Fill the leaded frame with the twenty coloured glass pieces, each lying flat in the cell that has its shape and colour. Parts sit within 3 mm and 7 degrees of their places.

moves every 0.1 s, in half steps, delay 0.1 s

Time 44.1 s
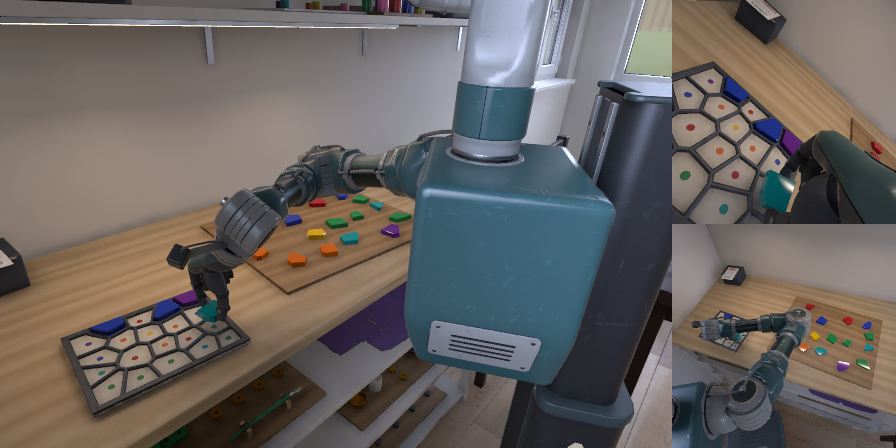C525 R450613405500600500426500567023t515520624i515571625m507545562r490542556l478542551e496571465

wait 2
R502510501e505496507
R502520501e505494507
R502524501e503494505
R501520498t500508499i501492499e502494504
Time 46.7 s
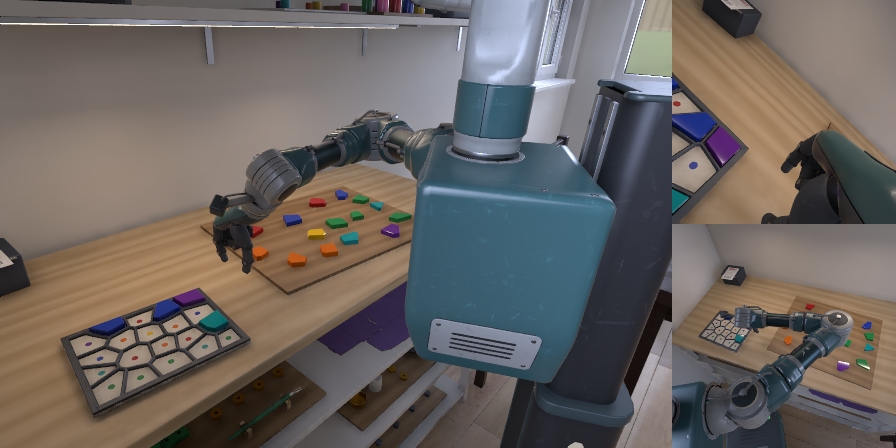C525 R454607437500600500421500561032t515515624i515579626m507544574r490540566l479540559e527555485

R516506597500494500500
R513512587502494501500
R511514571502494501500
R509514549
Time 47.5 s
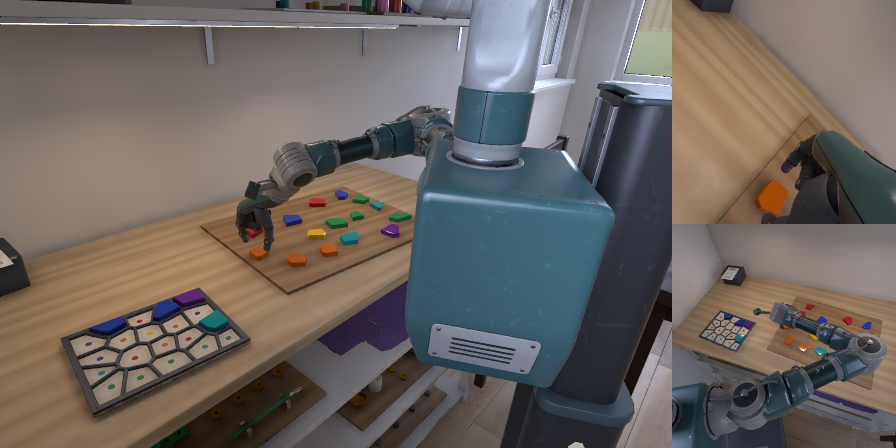C525 R458612465499600501417499556032t515515624i515579626m507544574r490540566l479540559e553554489

hold
hold
R505514507
R506528515499500502500t500503500i500497500
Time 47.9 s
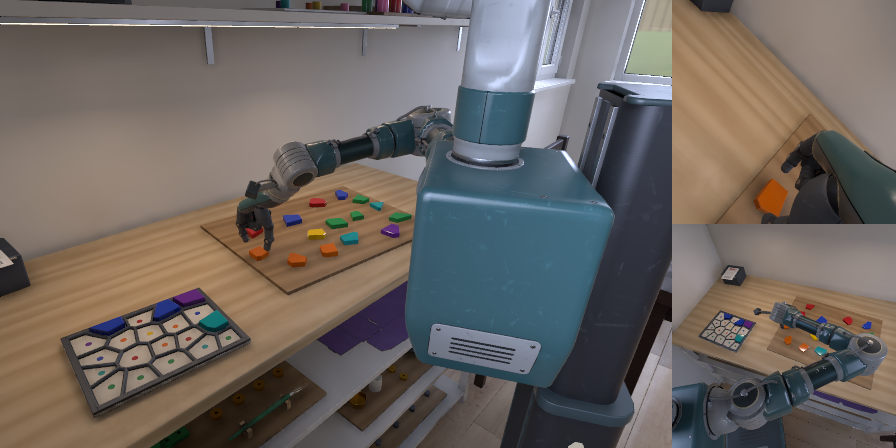C525 R458612466499600501417499556032t515515624i515579626m507544574r490540566l479540559e553554489

R505532512t500505500i500495500
R503526503
R500516497t500505500i500494500
R500506497t500504500i500494500
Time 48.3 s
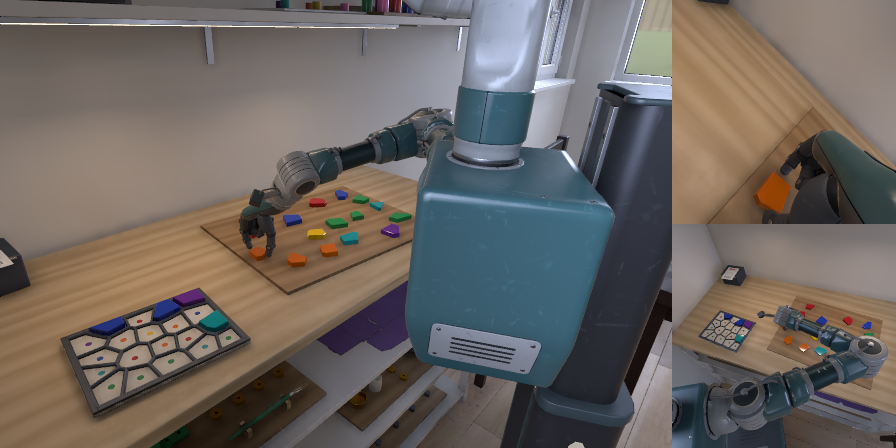C525 R459618468498600500417499556026t515518624i515575626m507544574r490540566l479540559e555555489

Rt500504500i500494500
Rt500504500i500494500
Ri500495499
Rt500507499i501491498m500500497r500501498l500500499
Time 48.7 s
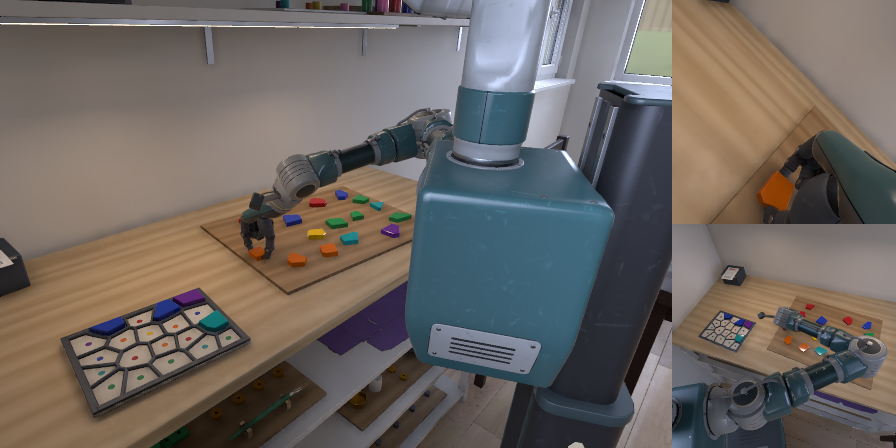C525 R458619468498600500417499556021t515521625i515570626m507544574r490540566l479540559e555555489

R500496497t500510498i501489497r500500497l500500497
R500474497m500500497
R499452494500498500500t501512497i501488497m500500497r500500497
R497450485500482500500m500500497r500500497l501501498
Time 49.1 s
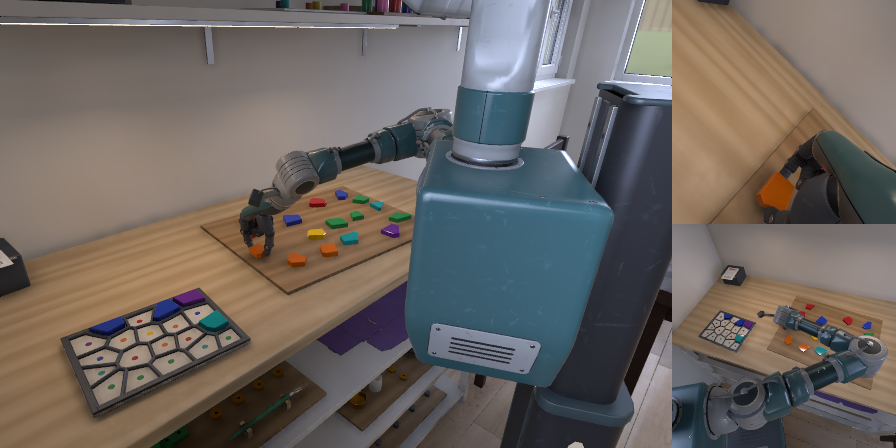C525 R458615468498600500417499556020t515521625i515569626m507544571r490540563l478540556e555555489

R492462472500462500500t501512498m500500497l501501498
R488476459500450500500m500500497r500500497l501501498
R484484450500446500500m500500497l500500498
R484490445500444500500
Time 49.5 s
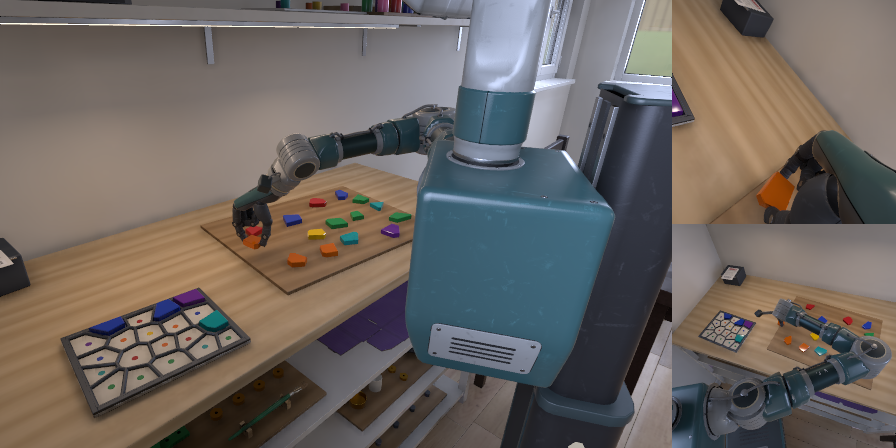C525 R456608461499600500405499530020t515522625i515569625m507544567r490540560l479541554e556553489

R482494443499444502500m500500497r500501497l500500498
R482496443499444502500
R484496445500444500500
R484498445500444500500m500501498r500501499l500501499
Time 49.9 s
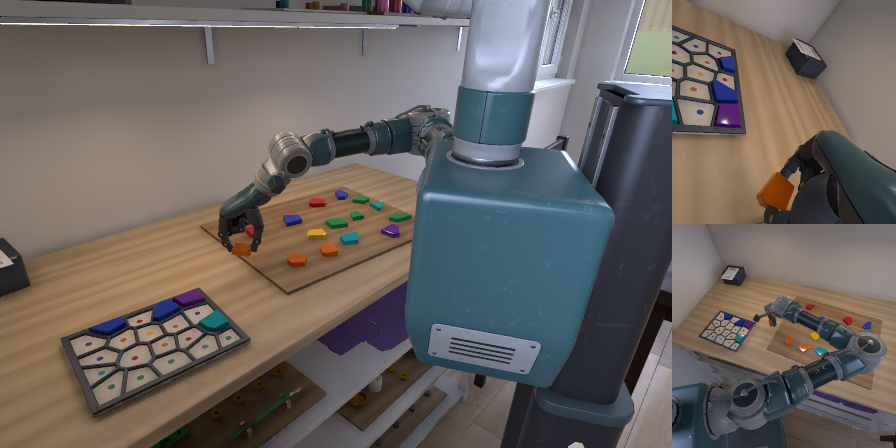C525 R452607450499600499401499489020t515522625i515569625m507544564r490541557l478541552e552554489

R484498445500442500500e463496500
R482500443500442500500
R482498443500444500500r500501499
R485500443500444500500
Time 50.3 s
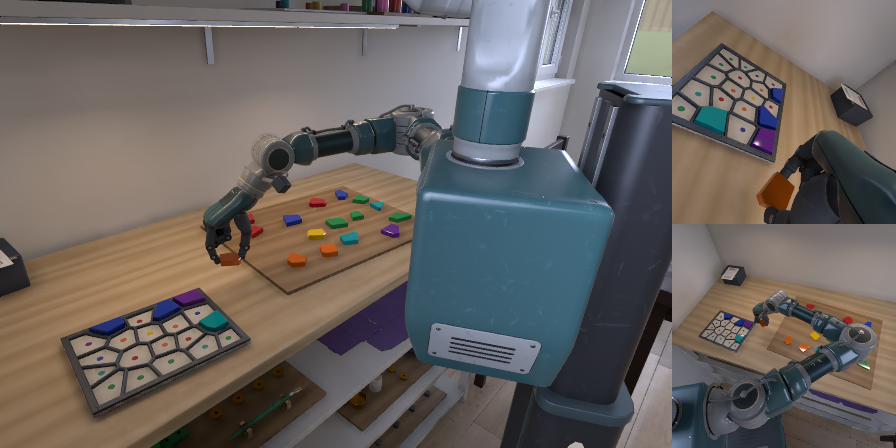C525 R448607438499600499414499450020t515522625i515569625m507545563r490542557l478542551e544554488

R484500445499444502500
R484500445499444502500
R482500443500442500500
R483498442500442500500
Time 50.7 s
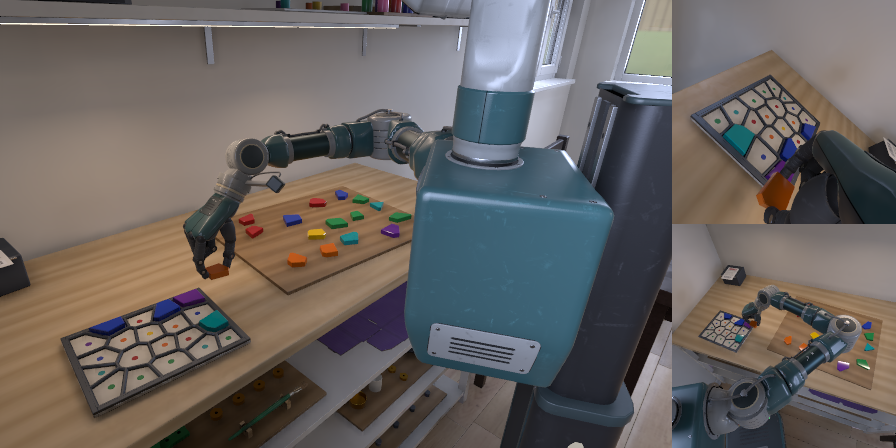C525 R445607427499600498441498419020t515522625i515569625m507545563r490542556l478542551e531556486

R483500442500444500500
R484500445502444501500e425506468
R484500445502444501500
R484500445500444500500
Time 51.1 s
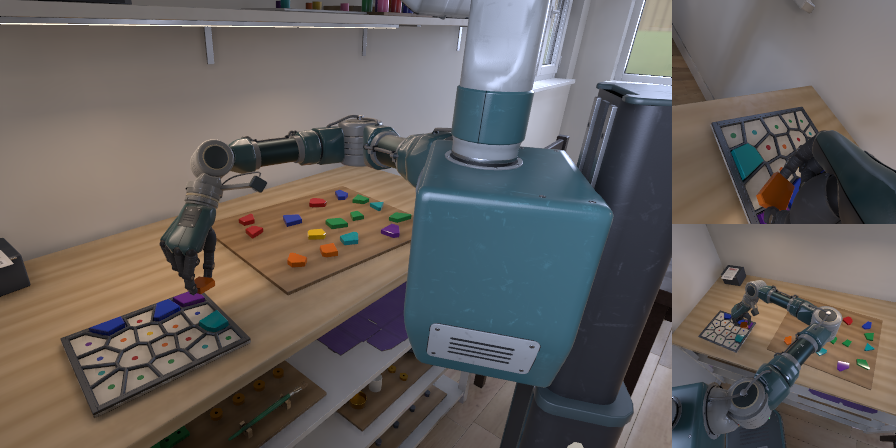C525 R441607415499600499480499402020t515522625i515569625m507545563r490542556l478542551e516558481

R484504445501444498500
R482506443502444501500
R482506443502444501500
R485510446501444498500e430506437
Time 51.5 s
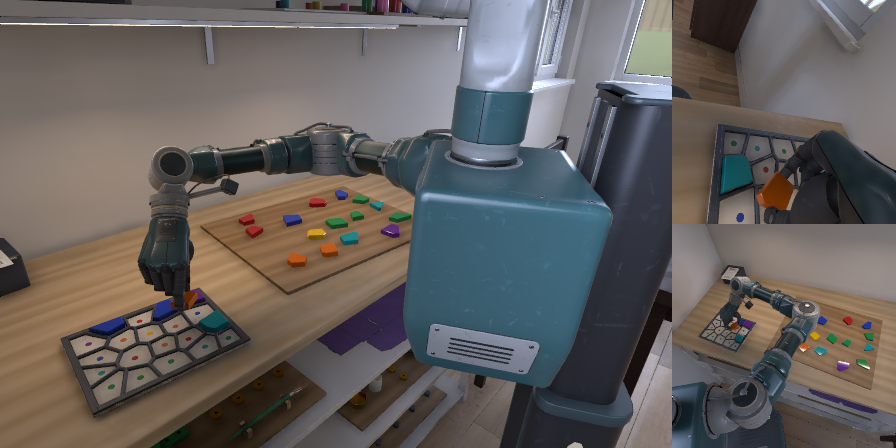C525 R437608404500600499521499402020t515522625i515569625m507545563r490542556l478542551e499561471

R485512446501444498500e433502431
R487516453502450501500e440500434
R489516460502458501500
R495514475502470501500
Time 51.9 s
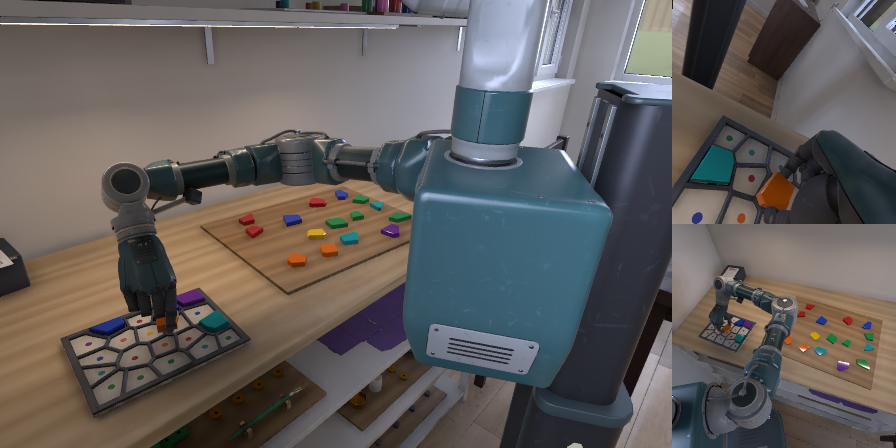C525 R433611394500600500556500417020t515522625i515569625m507545563r490542556l478542551e485562457

R497512485500480500500
R499506492500490500500
hold
hold
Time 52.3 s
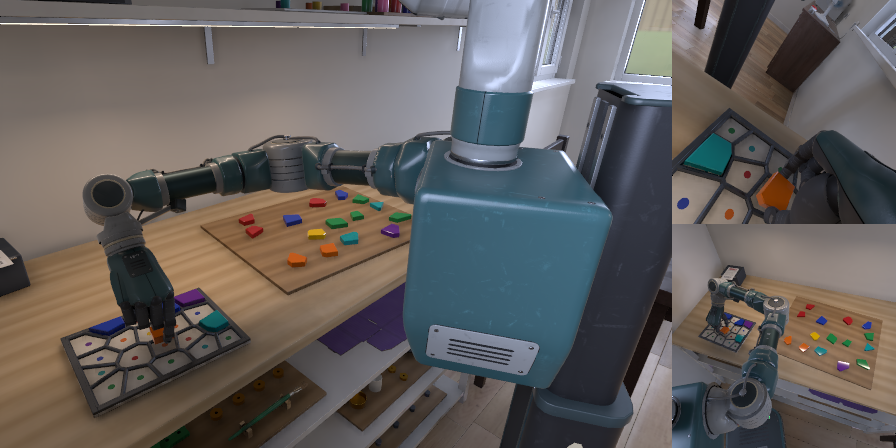C525 R433614391500600500567500425020t515522625i515569625m507545563r490542556l478542551e481563450

R501500498
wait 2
R502506494
R504514493t500512498i502489498r499501500
R504520493
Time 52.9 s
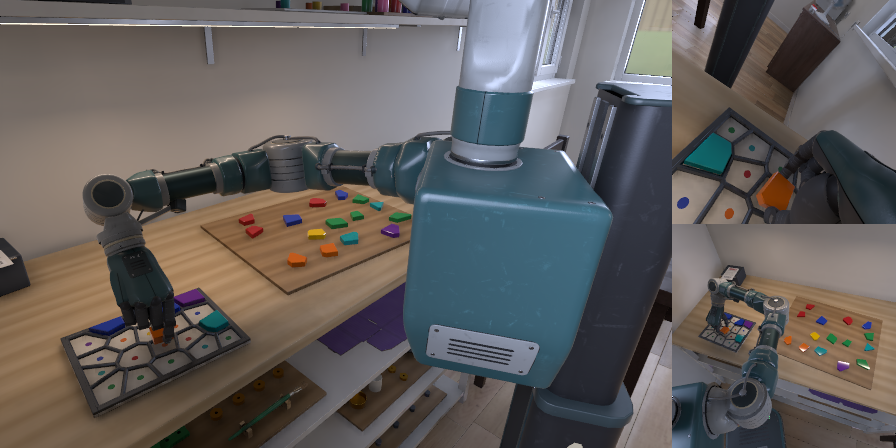C525 R433614391500600500566500425020t515522625i515569625m507545563r490542556l478542551e481563450

R503518497t500509498i501492498r500501500
R501512498t500503499i500497499r501500500
R501506498t501499500i499500500
Rt501498500i500501500r500499500
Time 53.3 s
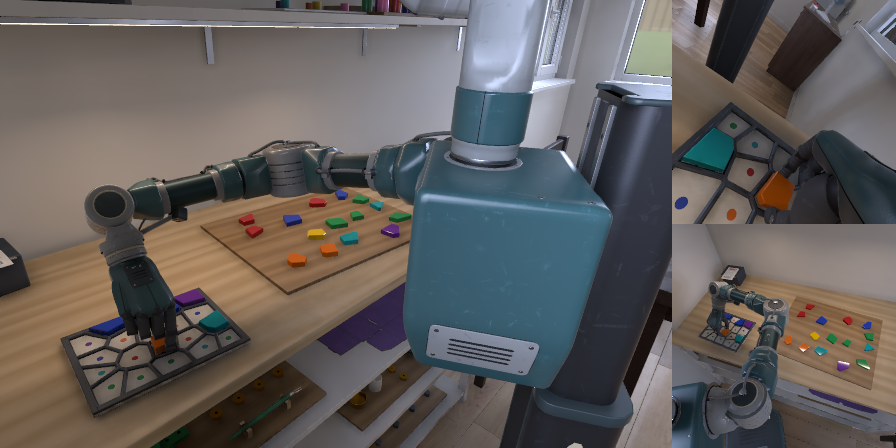C525 R433618390500600500566500425021t514522624i515569626m507545563r490543556l478542551e481565450

Rt501498500i500502500
Rt500498500i500502500
Rt500495500i500506500m500500502r500499501l500499501
Rt500496500i500506500m500499506r500500503l500500503
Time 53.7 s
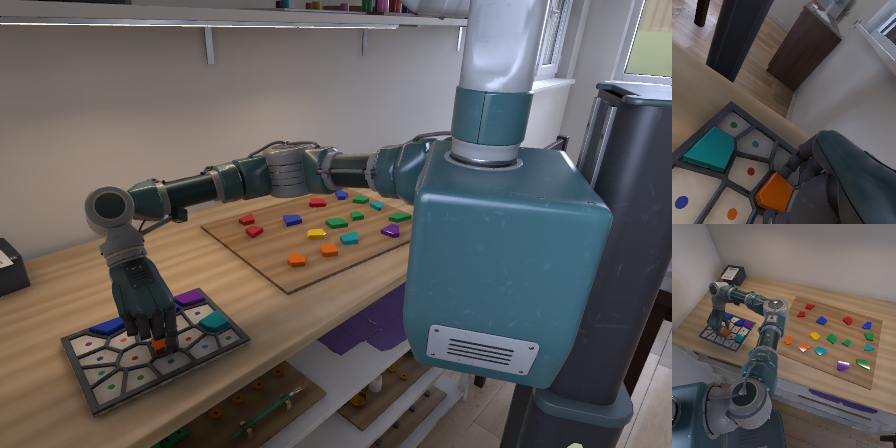C525 R433618390500600500566500425024t515519624i515571626m507545563r490542556l478542551e481565450

Rt500498500i500504500m500498507r500499504l501498505
R503494497t500501500m500499507r500499507l500499503
R503476497t500502500m499500506l501497504
R503456503500502500500t500499500i500502500r500499504
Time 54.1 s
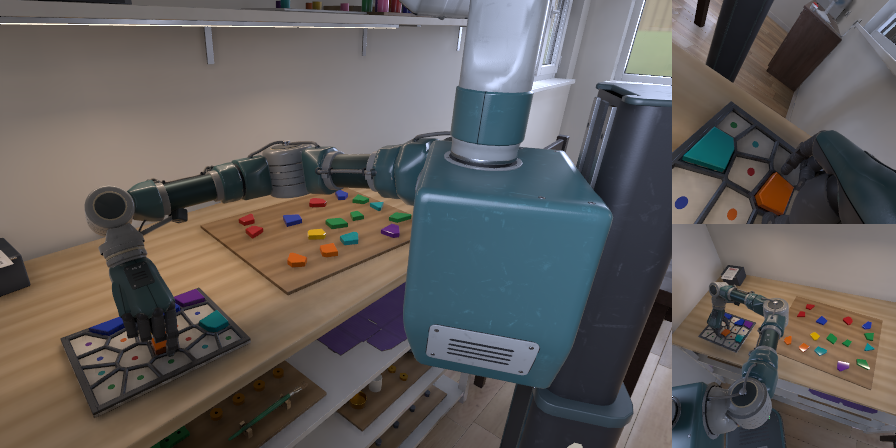C525 R433618390500600500566500425029t515516624i515577626m507543570r490541561l478540555e481565450

R516450524500514500500t500493500i500507500r500500502l501499503
R531456550502526501500t500493500m500500501r500500502e544474566
R543470573500534500500
R551484582500538500500l500501501
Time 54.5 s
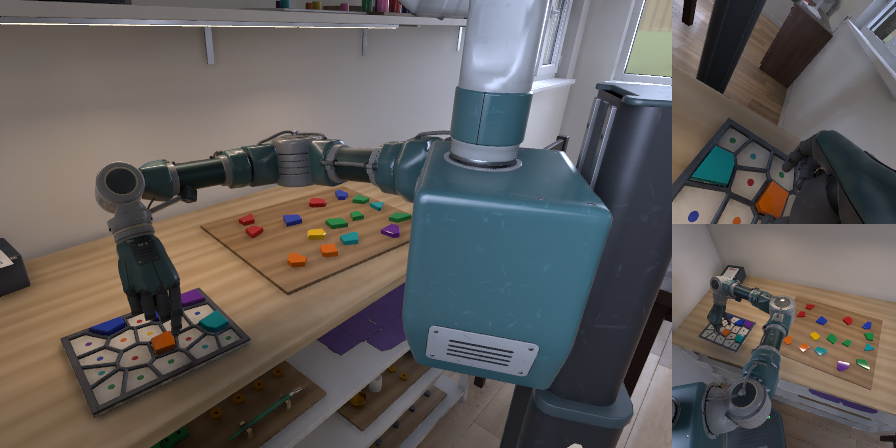C525 R436609395500600500559501419036t515512625i515582626m506544573r490540565l479538558e486561458

R553494586500538500500
R553498586500538500500
R553498586500538500500e601492563
R556500586500538500500e609488557
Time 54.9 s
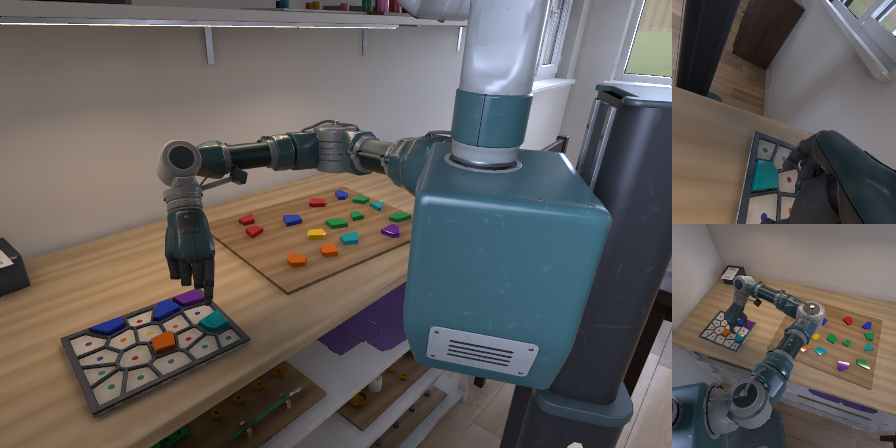C525 R447607414499600500534500406039t515510624i515584626m506543574r490540566l479539559e505560475

R555498587500538500500e611486548
R555500587498538499500
R553498586498538499500
R553500586501538498500
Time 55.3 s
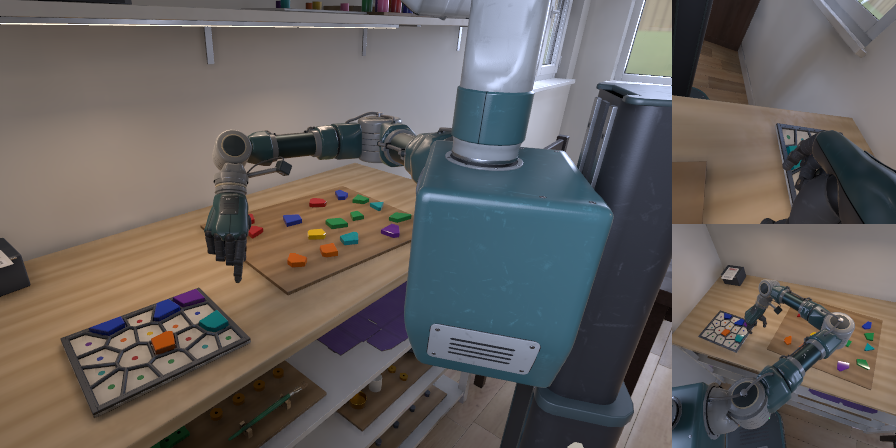C525 R458607433499600500507500400039t515510624i515584626m506543574r490540566l479539559e529557486

R555498587501538498500
R555498587500538500500
R556500586500538500500
R553500586500538500500
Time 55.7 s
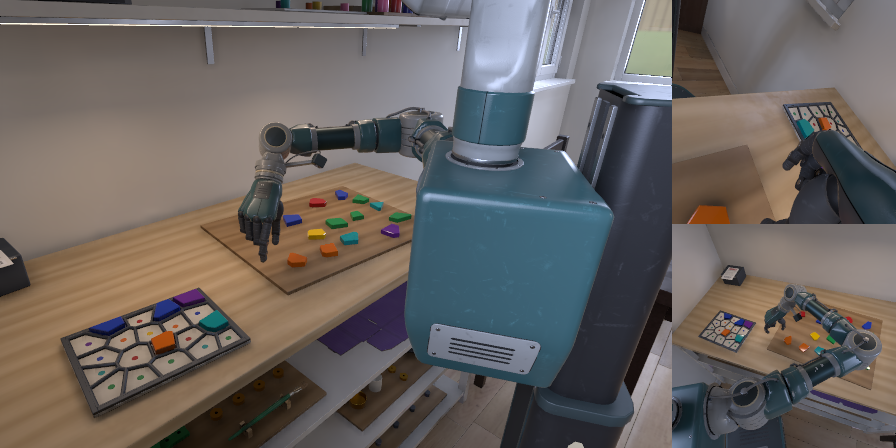C525 R470607452500600499478499402039t515510624i515584626m506543574r490540566l479539559e551555489

R553498586500538500500
R553498586501538498500
R555500587503538500500
R555500587500538500500
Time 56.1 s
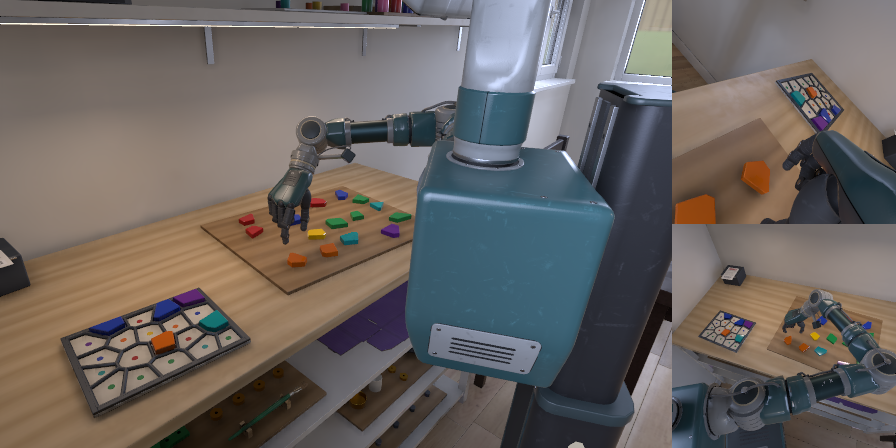C525 R481607471499600499452499412039t515510624i515584626m506543574r490540566l479539559e570550487

R555498587500538500500
R553500586501538498500e551492483
R553504586501538498500
R553508583502538501500
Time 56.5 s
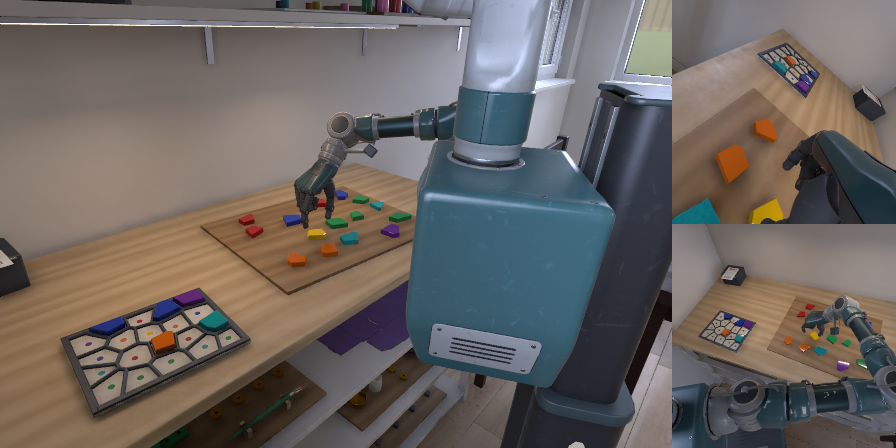C525 R492607490500600499429499429039t515510624i515584626m506543574r490540566l479539559e582547483

R549514575500534500500
R540514562500528500500
R527516543503520500500
R518514525503514500500
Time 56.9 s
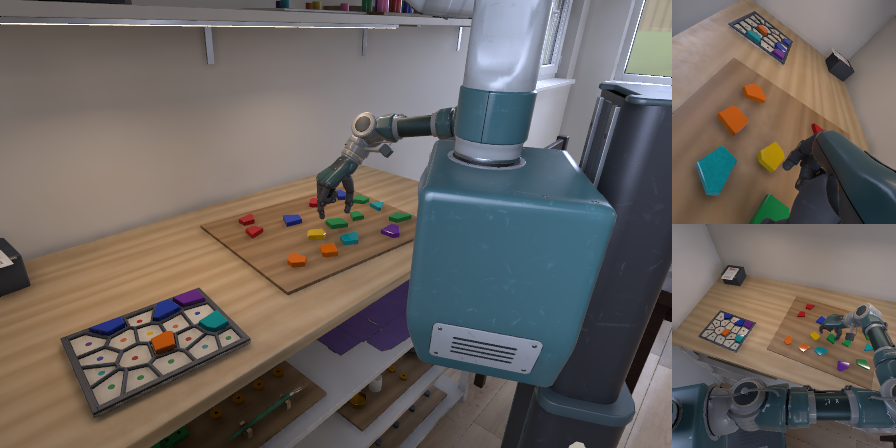C525 R502610506499600499414498449039t515510624i515584626m506543574r490540566l479539559e589545480

R509508511500508500500
R503502503
hold
hold
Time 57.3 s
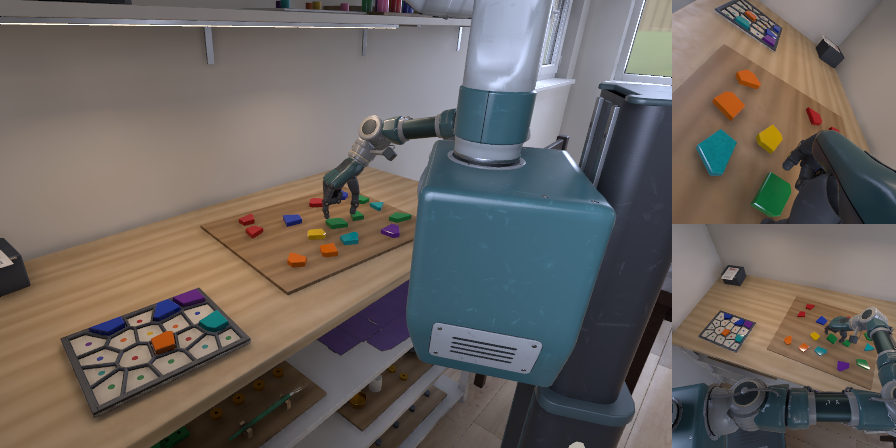C525 R504612510499600499411498455039t515510624i515584626m506543574r490540566l479539559e590545479

R492512501
R483526504500500503500t500503500i500498500
R487530503t500505500i500496500
R496524499t500505500i500496500
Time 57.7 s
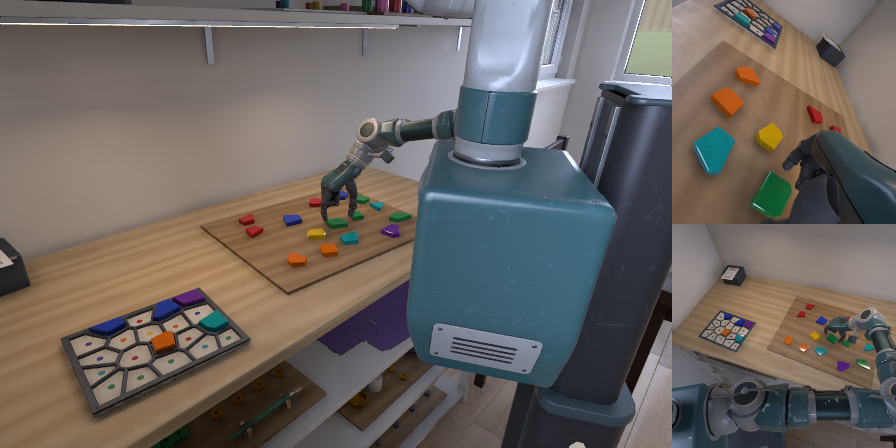C525 R502615511498600499411498455038t515510624i515583626m506543574r490540566l479539559e588546480

R501516498t500504500i500495500
R501506498t500504500i500495500
Ri500495500
Rt500504500i500494500
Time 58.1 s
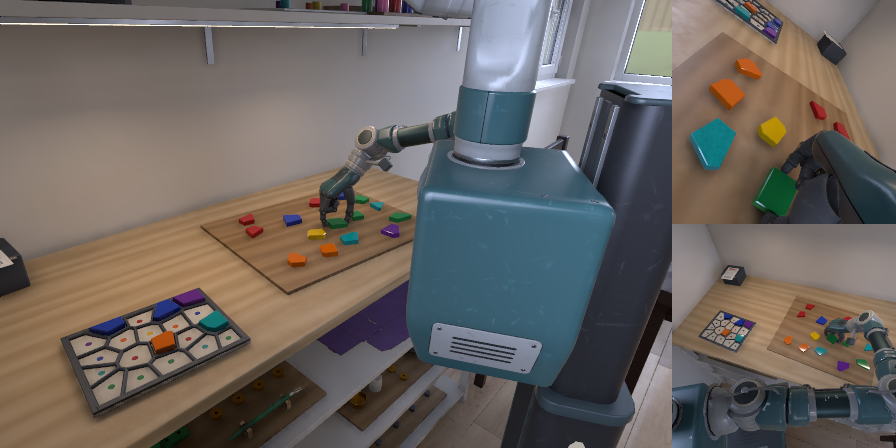C525 R502619511498600499411497455030t515515624i515578626m506543574r490540566l479539559e586546481

Rt500499500i500494500
Rt500502499i500496499
R500496497t501507499i501493499m500500498r500500498l500500499
R500476497t501513498i501491498m500500497r500500497l500500497
R498456493t501512499m500500497l501500497
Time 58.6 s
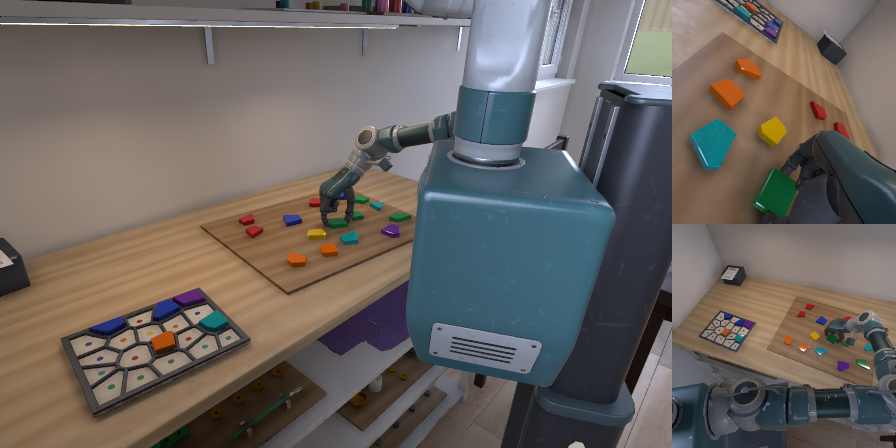C525 R502618511498600499411497455028t515516624i515574625m506543573r490540566l479539559e587546481

R487448471500496500500i501490498m500500497r500500497
R474452444500494500500m500500497r500500497l501501498
R462466421500494500500i501489498m500500497l500500498
R458482407500494500500m500500497r500500497l500500498
